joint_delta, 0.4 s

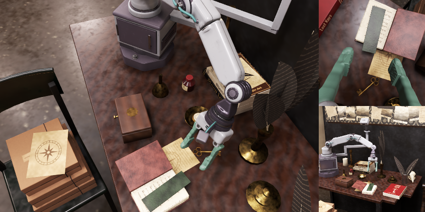R joints -52 67 51 -31 60 -87, 436 397 160, 41 -20 -89, -44 -90 0, 64. Camera 776 460 836, -52 -27 -81, -46 89 0

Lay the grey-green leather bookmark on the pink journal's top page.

R500502498502502498503
